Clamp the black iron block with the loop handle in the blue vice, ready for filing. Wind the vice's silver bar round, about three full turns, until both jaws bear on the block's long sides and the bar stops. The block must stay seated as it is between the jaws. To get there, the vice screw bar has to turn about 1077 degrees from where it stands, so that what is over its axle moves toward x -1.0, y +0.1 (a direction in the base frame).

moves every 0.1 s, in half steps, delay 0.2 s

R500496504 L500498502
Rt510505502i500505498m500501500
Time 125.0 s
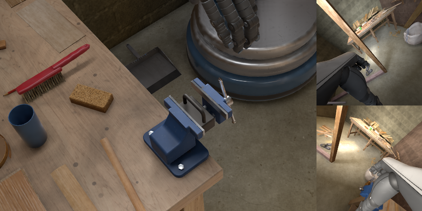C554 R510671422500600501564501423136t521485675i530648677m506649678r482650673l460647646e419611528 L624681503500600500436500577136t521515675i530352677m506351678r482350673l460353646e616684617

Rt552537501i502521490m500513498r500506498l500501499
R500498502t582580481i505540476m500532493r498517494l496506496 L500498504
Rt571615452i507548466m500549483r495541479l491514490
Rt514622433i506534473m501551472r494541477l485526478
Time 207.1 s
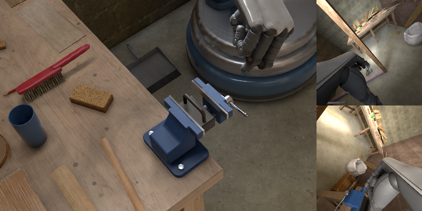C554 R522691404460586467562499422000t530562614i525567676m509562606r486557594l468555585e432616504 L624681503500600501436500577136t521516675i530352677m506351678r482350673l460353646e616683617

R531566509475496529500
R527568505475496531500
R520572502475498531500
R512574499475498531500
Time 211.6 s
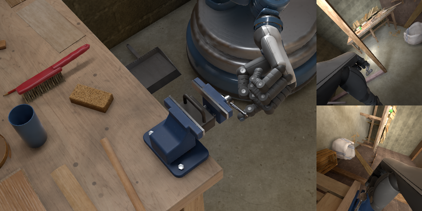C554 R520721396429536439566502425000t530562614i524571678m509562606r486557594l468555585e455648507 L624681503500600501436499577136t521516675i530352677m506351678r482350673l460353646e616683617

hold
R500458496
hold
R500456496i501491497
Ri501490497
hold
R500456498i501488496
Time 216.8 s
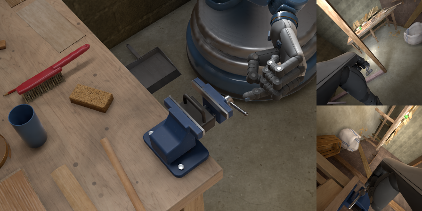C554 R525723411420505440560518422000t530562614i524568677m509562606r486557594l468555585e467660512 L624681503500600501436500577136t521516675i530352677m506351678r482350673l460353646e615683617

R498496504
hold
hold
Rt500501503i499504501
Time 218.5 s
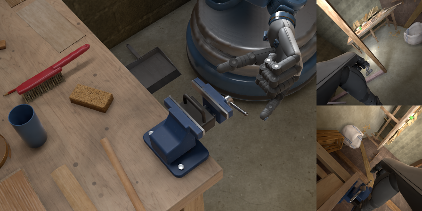C554 R523723413419500441557520421089t522492677i521642678m509562606r486557594l470555585e467660512 L624681503500600500436500577136t521516675i530352677m506351678r482350673l460353646e615683617

R496496498t500510500i500490500
R496496498t500510500i500489500
R494496499t500510500i500490500
R494496499t500501500i500498500
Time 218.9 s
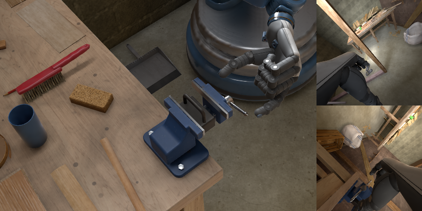C554 R522722412419500441557521421069t522505677i522629678m509562606r486557594l470555585e467660512 L624681503500600500436500577136t521516675i530352677m506351678r482350673l460353646e615683617

R494496499t500510500i500489500m500500497r500501498l501500498
R494496499t500499500i500499500m499500500r500501500l501500500
R494496497t500502500i500497500
R496494496m500500501l500500501
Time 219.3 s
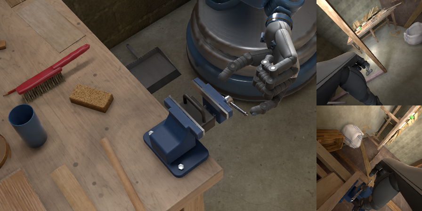C554 R521722412419500441557521421055t522514677i522619678m509562604r486557593l470555584e466659512 L624681503500600500436500577136t521516675i530352677m506351678r482350673l460353646e615683617

R496494498
R496496500
R496496500
hold
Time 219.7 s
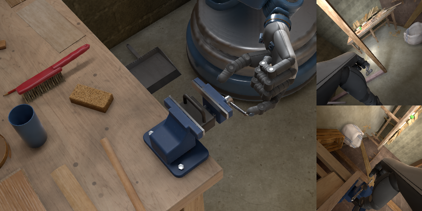C554 R519722411419500441557521421056t522513677i522619678m509562605r486557594l470555585e465659511 L624681503500600500436500577136t521516675i530352677m506351678r482350673l460353646e615683617

hold
hold
R494496497
R485496490
R476496484
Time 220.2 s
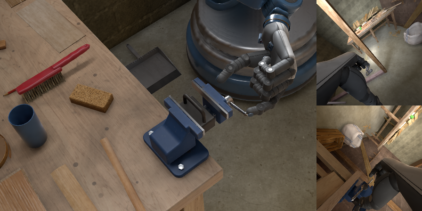C554 R519722410419500441557521421056t522513677i522619678m509562605r486557594l470555585e465658511 L624681503500600500436500577136t521516675i530352677m506351678r482350673l460353646e615683617

R474498485
R479498488
R485498492498500498500
R491496495491500493500
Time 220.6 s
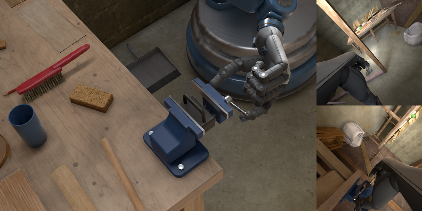C554 R514722407419500441557521421056t522513677i522619678m509562605r486557594l470555585e463657510 L624681503500600500436500577136t521516675i530352677m506351678r482350673l460353646e615683617

R496496498487498491500
hold
R500498504496500498500
hold
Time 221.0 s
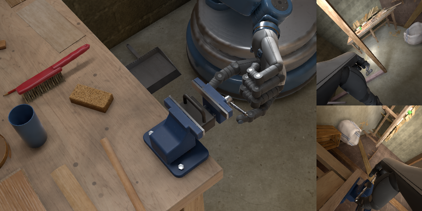C554 R513722405419500441559513420056t522513677i522619678m509562605r486557594l470555585e462656511 L624681503500600500436500577136t521516675i530352677m506351678r482350673l460353646e615683617

R500496502500500500500
R500496502
R500496502498500498500
R500498502496500496500
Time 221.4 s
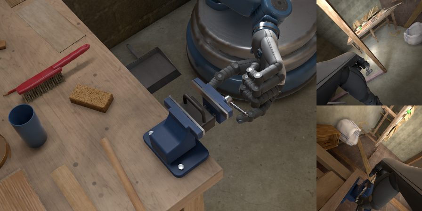C554 R513722405419500441559513420056t522513677i522619678m509562605r486557594l470555585e463657511 L624681503500600501436500577136t521516675i530352677m506351678r482350673l460353646e615683617

R500498502494500497500
R500496502494500497500
R500496504493500495500
R498498502493500495500
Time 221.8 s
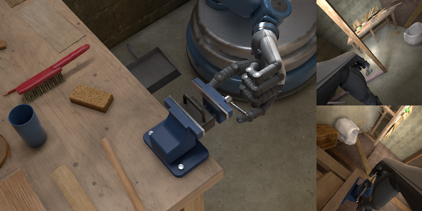C554 R513722405419500441559509420056t522513677i522619678m509562605r486557594l470555585e463657511 L624681503500600500436500577136t521516675i530352677m506351678r482350673l460353646e615683617

R498498502494500497500
R500496502494500497500e506500495
R500498504494500497500
R500498502494500497500
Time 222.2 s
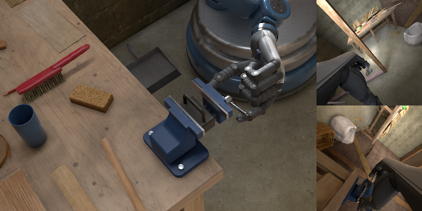C554 R512722406419500441559503419056t521513677i522619678m509562605r486557594l470555585e463658512 L624681503500600500436500577136t521516675i530352677m506351678r482350673l460353646e615683617

R500498502494500497500
R500496502493500495500t502504500i500496500m500500499r500500499l500500499
R500498502493500495500t502509500i500492500m500499495r500500496l501500496
R500498502493500495500i500492500
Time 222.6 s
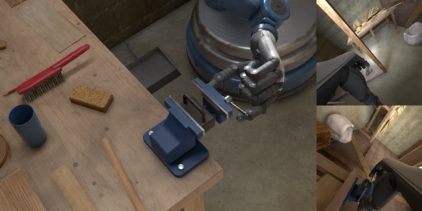C554 R513722406419499441559498419056t519513677i522619678m509562605r486557594l470555585e464658512 L624681503500600500436500577136t521516675i530352677m506351678r482350673l460353646e615683617

R500498502493500495500m500500495r500500496l501501496
R500496502491500495500t505505500i499497500m500500495r499500496l501501496
R500496502491500495500t505504500i499499500r499500496
R500496502491500495500t506502500i499500499m500501496r500501497l500501497
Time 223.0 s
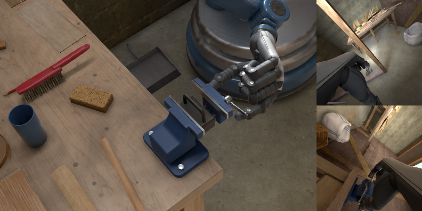C554 R512722406419500441559494419052t516515677i523615678m509562599r486557589l470556580e465658512 L624681503500600500436500577136t521516675i530352677m506351678r482350673l460353646e615683617

R500496502491500493500i498500499m500501500l500501500
R500496502489500493500t507501501i498501500m500500502r500501501l500500501
R502496502489500493500m500500504r499500503l500499503
R502496502489500493500t508501501m500500504l500499503
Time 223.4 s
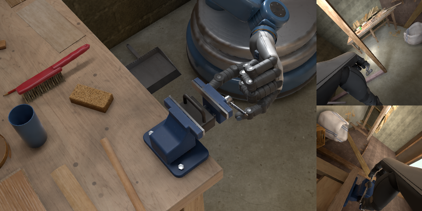C554 R512722406419500441559490420053t513514676i524616678m509562596r486558586l470557577e465659513 L624681503500600501436500577136t521516675i530352677m506351678r482350673l460353646e615683617

R500494502489500493500m500500503r500500503l501499503
R500494504487500491500i497502499m500500503
R500494502487500491500r500500502l501500502
R500494502487500491500m500500502
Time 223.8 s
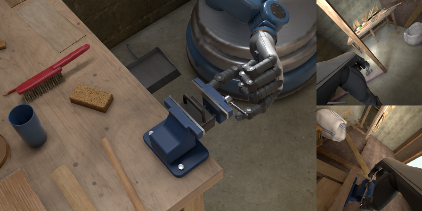C554 R513722406419500441558487420054t511514676i525616679m509562601r486558589l470556581e466660513 L624681503500600501436500577136t521516675i530352677m506351678r482350673l460353646e615683617

R500494502487500491500t512500501r500500501l500500501
Rr500500501
R500494502489500493500
R500494502489500491500
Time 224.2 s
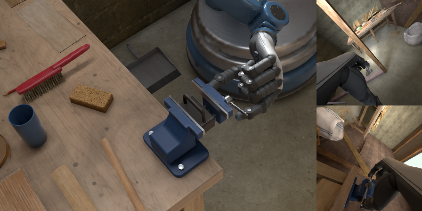C554 R513722406419500441558483420053t508515676i526616678m509562603r486558591l470556582e467660514 L624681503500600501436500577136t521516675i530352677m506351678r482350673l460353646e615683617

R500494504487500491500m500500501 L500498504
hold
Rl501500501
R500494502487498491500
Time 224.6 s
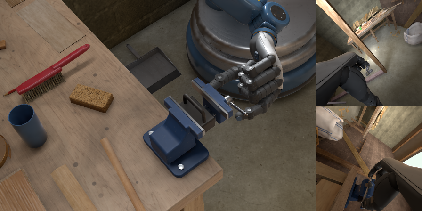C554 R513723406419500441558482420052t508516676i527616678m509562603r486558592l470556583e467661514 L624681503500600501436500577136t521516675i530352677m506351678r482350673l460353646e615683617

hold
R500494502487500491500
R500492502487500489500
hold
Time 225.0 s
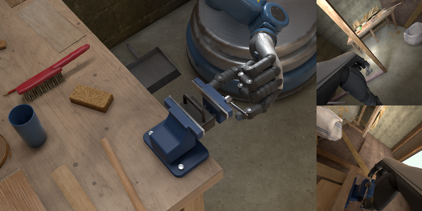C554 R513723405419500441558481421052t507516675i527616678m509562604r486558592l470556583e467661514 L624681503500600501436500577136t521516675i530352677m506351678r482350673l460353646e615683617

hold
R498494504485500492500
hold
R500492504485500490500
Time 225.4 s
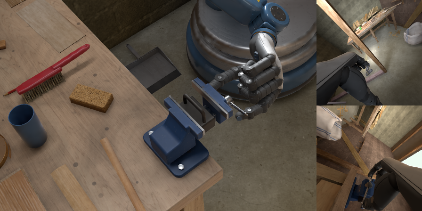C554 R513723405419500441557480421052t507516675i527616678m509562604r486558592l470556583e467661514 L624681503500600501436500577136t521516675i530352677m506351678r482350673l460353646e615683617

hold
hold
R500492502485498490500
hold
R498492504485500490500
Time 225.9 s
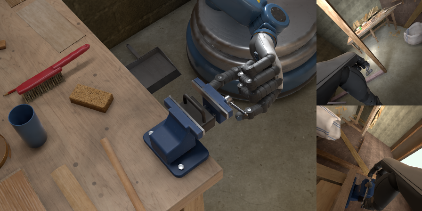C554 R513723405419500441557478421051t506516675i528616678m509562604r486558592l470556583e468661514 L624681503500600501436500577136t521516675i530352677m506351678r482350673l460353646e615683617

R498492504485500490500
R498492504483500490500
hold
R500492502485500488500
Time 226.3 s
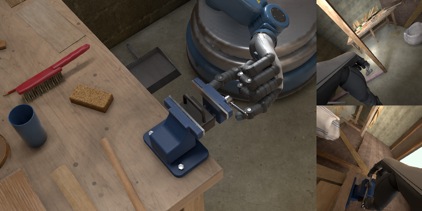C554 R513723405419500441557477421051t505516675i528616678m509562604r486558592l470556583e468662514 L624681503500600501436500577136t521516675i530352677m506351678r482350673l460353646e615683617

R498492502485500488500
R498492504
R498492504483500490500
R498492504483500488500
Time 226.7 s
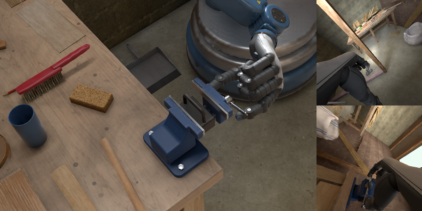C554 R513723405419500441557475421051t504517675i529616678m509562604r486558592l470556583e469662514 L624681503500600501436500577136t521516675i530352677m506351678r482350673l460353646e615683617

hold
R498492504483500488500
hold
R498492504483500488500
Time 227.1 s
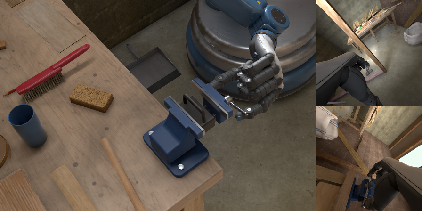C554 R513723405419500441557474422050t504517675i529616678m509562604r486558592l470556583e469662514 L624681503500600501436500577136t521516675i530352677m506351678r482350673l460353646e615683617

hold
R498492502483500488500
hold
R498490504483500488500
R498490504481500488500
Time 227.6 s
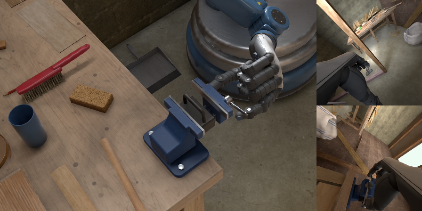C554 R513723405419500441556472422050t503517675i529616678m509562604r486558592l470556583e469662515 L624681503500600501436500577136t521516675i530352677m506351678r482350673l460353646e615683617

hold
R498492504482500486500
R498490504482500486500
hold
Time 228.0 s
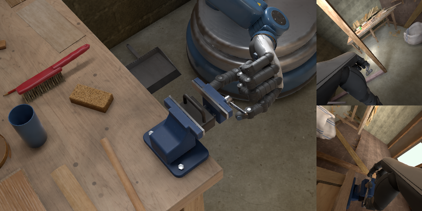C554 R513723405419499441556471423050t502518675i530616678m509562604r486558592l470556583e470663515 L624681503500600501436500577136t521516675i530352677m506351678r482350673l460353646e615683617

R498492504481500488500
hold
hold
hold
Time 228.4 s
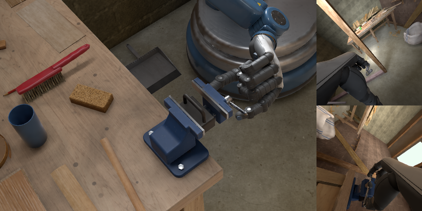C554 R513723405419500441556470423050t502518674i530616678m509562604r486558592l470556583e470663515 L624681503500600501436500577136t521516675i530352677m506351678r482350673l460353646e615683617

R498490502480500486500
hold
R498490504478500486500
R496490504478500484500
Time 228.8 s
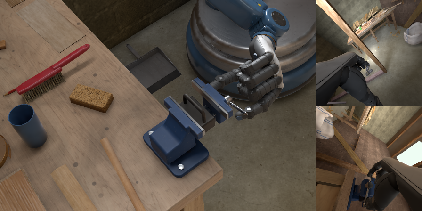C554 R513723405419500441556468423050t501518674i530615678m509562604r486558592l470556583e470663515 L624681503500600501436500577136t521516675i530352677m506351678r482350673l460353646e615683617

R496490504478500484500
R496490504478500484500
R496490504478500484500
R496490504478500484500
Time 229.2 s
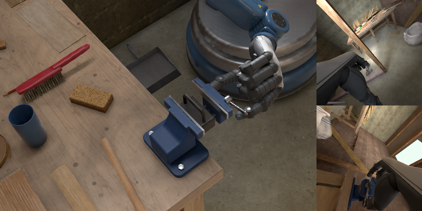C554 R513723405419500441555465424049t500518674i531615678m509562604r486558592l470556583e471664515 L624681503500600501436500577136t521516675i530352677m506351678r482350673l460353646e615683617

R496490504476500484500
R496490504476500484500
R496490502476500484500
R496488502476500482500
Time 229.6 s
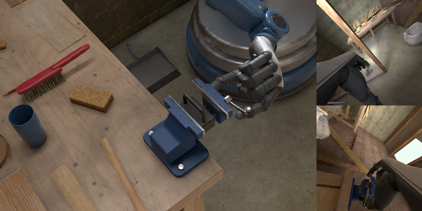C554 R513723405419500441555463425048t499519674i531615679m509562604r486558592l470556583e472664515 L624681503500600501436500577136t521516675i530352677m506351678r482350673l460353646e615683617

R496488504
R496488504476500482500
hold
R496488502476500484500
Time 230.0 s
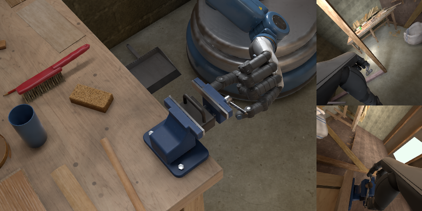C554 R513723405419500441554460426048t498519674i532615679m509562604r486558592l470556583e472664515 L624681503500600501436500577136t521516675i530352677m506351678r482350673l460353646e615683617

hold
hold
R494488505478500484500
R494488505476500482500
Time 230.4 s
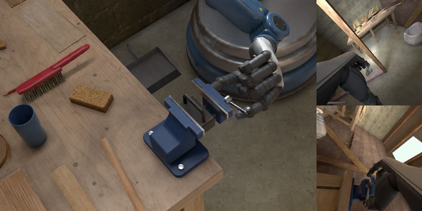C554 R513723405419500441554459426048t497520673i532615679m509562604r486558592l470556583e473665515 L624681503500600501436500577136t521516675i530352677m506351678r482350673l460353646e615683617

R494488505476500482500
R496488502474500483500
R496488502474500483500
R494488503474500483500
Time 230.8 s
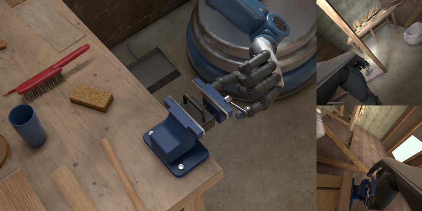C554 R513723405419500441553457427047t497520673i532615679m509562604r486558592l470556583e473665516 L624681503500600501436500577136t521516675i530352677m506351678r482350673l460353646e615683617

R494488505474500483500
R494488503474500483500
R494488503474498481500
hold
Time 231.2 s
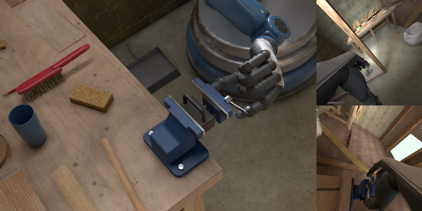C554 R513723405419499442552454428047t496520673i533615679m509562604r486558592l470556583e475666516 L624681503500600501436500577136t521516675i530352677m506351678r482350673l460353646e615683617

R492486505474500483500
R492486505474500483500
R492488503472498481500
hold
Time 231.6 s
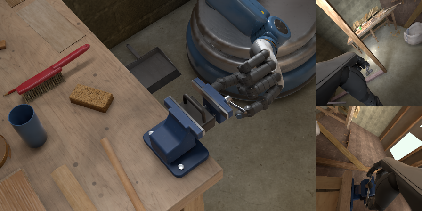C554 R513723405419500442551451429046t495520673i533615679m509562604r486558592l470556583e476666516 L624681503500600501436500577136t521516675i530352677m506351678r482350673l460353646e615683617

R492486505472500481500
hold
R492486503474500483500
hold
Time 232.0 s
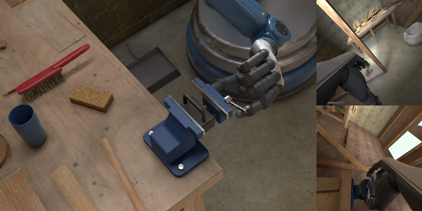C554 R513723405419500441550448431046t494521673i534615679m509562604r486558592l470556583e476667516 L624681503500600501436500577136t521516675i530352677m506351678r482350673l460353646e615683617

hold
R492486503474500483500
R492486503474500481500
R492486503472500481500
R492486505472500481500
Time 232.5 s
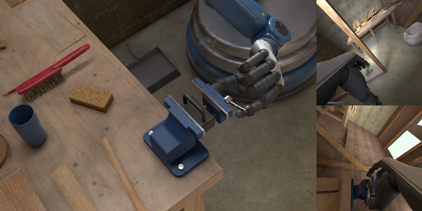C554 R513723405419500441550448431046t494521673i534614679m509562604r486558592l470556583e477667516 L624681503500600501436500577136t521516675i530352677m506351678r482350673l460353646e615683617

R492486505472500481500
R492486503472500481500
R492486503472500479500
R492486505472500479500
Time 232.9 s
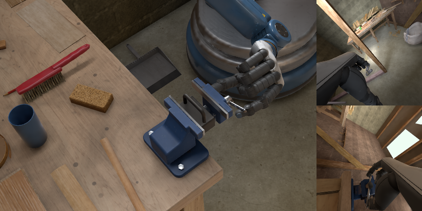C554 R513723405419500441549445433046t493521672i534615679m509562604r486558592l470556583e478667516 L624681503500600501436500577136t521516675i530352677m506351678r482350673l460353646e615683617

R492486505472500479500
R492486503470500479500
hold
R490486505470500479500
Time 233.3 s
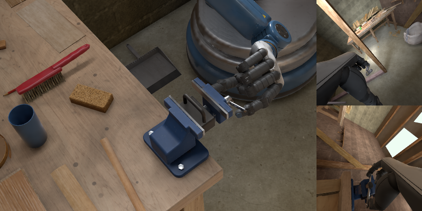C554 R513723405419500441548442434045t492521672i534614679m509562604r486558592l470556583e478668516 L624681503500600501436500577136t521516675i530352677m506351678r482350673l460353646e615683617

hold
R490486503470500479500
R492486503470500479500
hold
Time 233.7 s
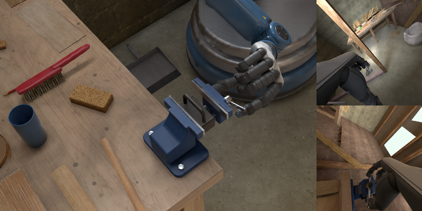C554 R513723405419500441547440436045t492522672i536614679m509562604r486558592l470556583e479668516 L624681503500600501436500577136t521516675i530352677m506351678r482350673l460353646e615683617

R490488503472500481500
hold
hold
hold
